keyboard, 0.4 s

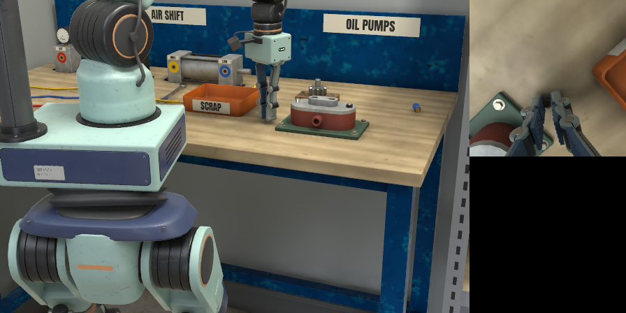R 66 459 1471, 0 100 1, -62 -1 79, 12. Camera 487, -1 36 93, 100 2 0

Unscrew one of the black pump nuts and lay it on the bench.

> f7 e1 x12
